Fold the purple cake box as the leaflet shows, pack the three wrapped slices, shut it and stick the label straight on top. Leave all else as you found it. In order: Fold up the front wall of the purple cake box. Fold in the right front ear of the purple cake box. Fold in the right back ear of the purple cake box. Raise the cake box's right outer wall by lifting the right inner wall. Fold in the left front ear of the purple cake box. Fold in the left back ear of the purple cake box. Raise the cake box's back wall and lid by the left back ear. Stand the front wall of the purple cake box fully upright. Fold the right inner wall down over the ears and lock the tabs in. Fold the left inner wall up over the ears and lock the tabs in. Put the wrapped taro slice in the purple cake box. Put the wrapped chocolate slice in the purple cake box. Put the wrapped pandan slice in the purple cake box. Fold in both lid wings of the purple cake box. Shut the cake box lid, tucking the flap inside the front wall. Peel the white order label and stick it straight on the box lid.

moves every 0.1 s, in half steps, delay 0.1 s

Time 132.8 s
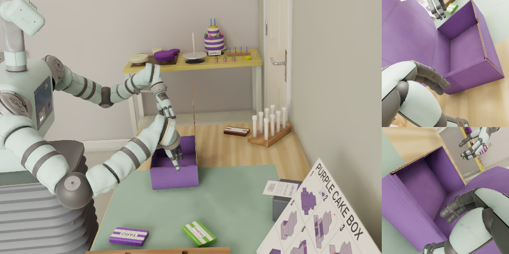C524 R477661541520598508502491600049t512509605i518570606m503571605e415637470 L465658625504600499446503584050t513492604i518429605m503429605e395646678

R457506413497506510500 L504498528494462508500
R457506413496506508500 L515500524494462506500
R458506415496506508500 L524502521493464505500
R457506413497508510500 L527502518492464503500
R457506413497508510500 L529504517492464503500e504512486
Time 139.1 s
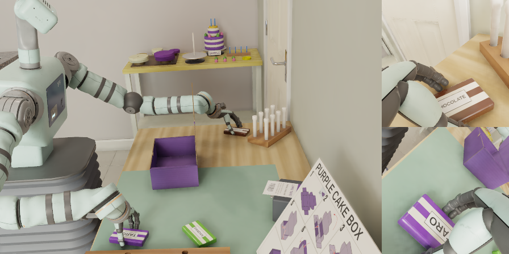C524 R442684484500600500527500596060t513503605i518575605m503576605e368631448 L535683649547585475454500411060t513497605i518424605m503424605e429645650

R498496501t500504500i500498500m500499500 Lt500496500i500502500m500502500
Rm500498500
hold
Rt500503500i500497500 L496500501t500497500i500503500m500503500
Rt500503500i500497500m500498500 Lt500497500m500503500
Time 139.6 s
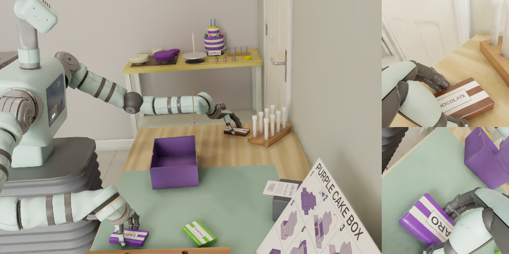C524 R442684484500600500527500596050t513508605i518571605m503572605e368631448 L535683649547585476454500411053t513492605i518428605m504426605e430645650

Rt500503500m500498500 Lm500504500
Rt500503500i500497500m500497500 Lt500497500i500502500
R499494503t500503500 L498496501t500497500i500503500
R499478503t500503500 L498482501m499503501
R499462503i500497500m500498500 L496464501t500497500
R501452508i500498500 L491454505500506500500t500497500i500502500m500503500
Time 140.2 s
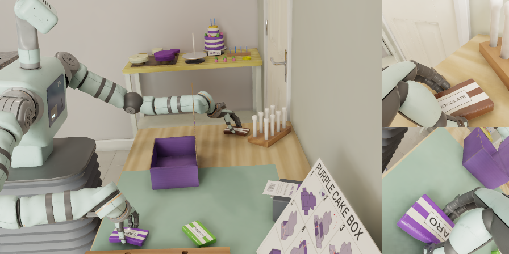C524 R443682484500600500527500596046t513510605i518569606m503569605e368630448 L535681648547585476454500411047t513490605i518431606m504429605e429645650

R502444518500498500500t500502500 L483450506501512502500
R509434537500492500500 L472448510504520505500t500498500e485508535
R517424554500490500500t500501500 L460448514505530507500e479510548
R522420562500490500500 L457448515505534507500t500499500e476508547
R524422568502488499500 L455450511506534506500
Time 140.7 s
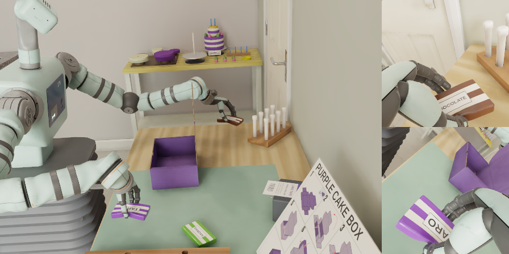C524 R446665493500600499521500598045t513511605i518568606m503568605e374621445 L528668650539587470438501422045t513489605i518432606m504431605e425647658

R524432574502488499500 L456458507506534506500
R526446580502490499500 L456468502506534506500
R531462589502490499500 L456476496508536506500t500499500
R533476594500490500500e590530540 L457484492510536505500
R532488597500492500500 L457486492510534503500
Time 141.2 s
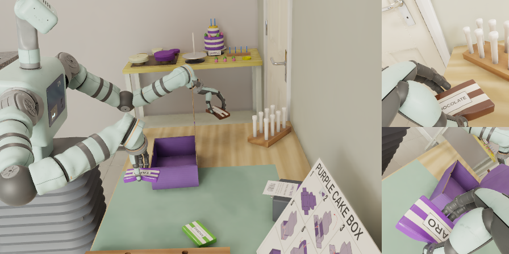C524 R454650515500600500511500599045t513510605i518568606m503568605e393617449 L516659650524591467416502446045t513489605i518432606m504431605e419649667

R532496597502494499500 L457486492508534504500
R532500597502494499500 L456488490508534506500
R532500597502494499500 L456488490510534505500
R534500596501494497500 L456488490510534505500
R534502596501494497500 L458486489508534506500
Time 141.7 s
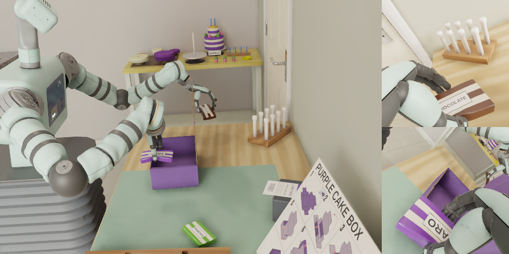C524 R463650542499600499504501600045t513510605i518568606m503568605e417624464 L504657648510595471403503475045t513489605i518432606m504431605e414649675

R532502593502494499500 L460486489508532504500
R528500586502494499500e550516578 L461488492508530504500
R521500567501496497500 L470490493506524504500
R513500544 L481492494505514502500
R507498519 L490494495503506501500
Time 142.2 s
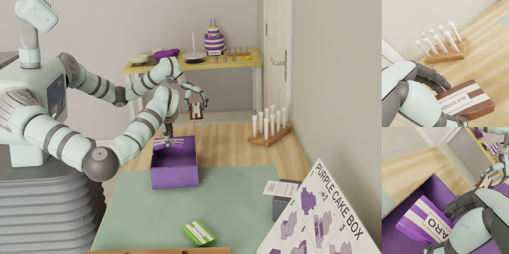C524 R471651565500600499499501600045t513510605i518568606m503568605e432627484 L495654646500597477400501502045t513489605i518432606m504431605e411647680

R501498504502500499500
hold
L497496499
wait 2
R497496497 L497496499
R496496495 L497494497
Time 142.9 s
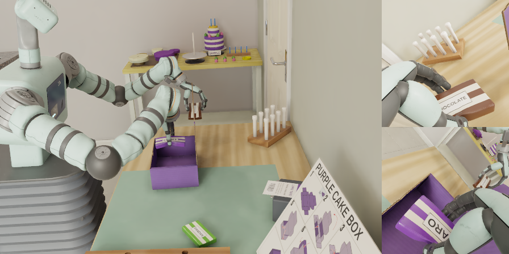C524 R471651566500600500499500600045t513510605i518568606m503568605e433627487 L494654645499597478400500503045t513489605i518432606m504431605e410647681

hold
hold
hold
R503526501
R505554502
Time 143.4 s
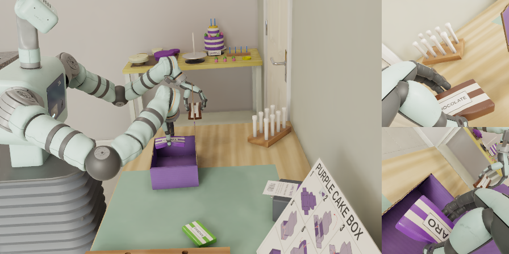C524 R471652566500600500499500600045t513510605i518568606m503568605e433627486 L494654645499597478400500503045t513489605i518432606m504431605e410647681

R507572502
R507584502 L497496499500502500500
R504584501 L489496493501512497500
R504574499 L479494488505522496500
R502554499 L469492483507530495500
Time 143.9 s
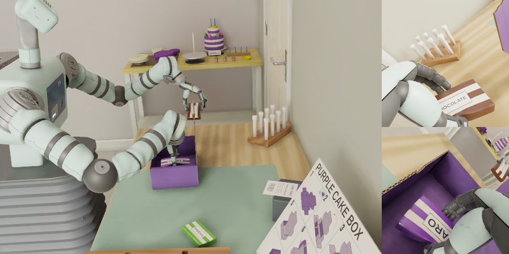C524 R474674567500600500499500600045t513510605i518568606m503568605e428638490 L492654644499598479400501510045t513489605i518432606m504431605e410647681

R500536500 L466494480507536495500
R499526498 L466494480507538495500
R499522498i500500499 L466492480508536497500
Rt500499500i500502500m500501500 L464492481508536497500
R498500501t500495500i500505500m500505500 L464494481507538495500e496502501
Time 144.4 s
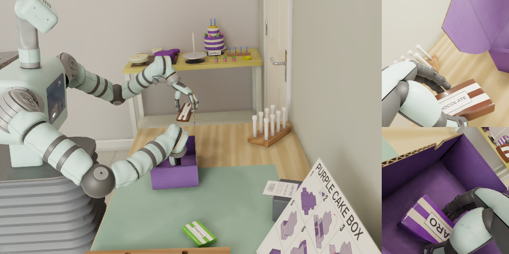C524 R474684566500600500499500600045t513510605i518568605m503568605e426643492 L483653639497599487409503542045t513489605i518432606m504431605e407646684

Rt500493500i500507500m500507500 L466494480507538495500e498504501
L466492480507536495500e501498502
Rm500505500 L466492480507536495500e503496503
L469492477508536497500e506494500
Rm500501500 L472492469508536497500
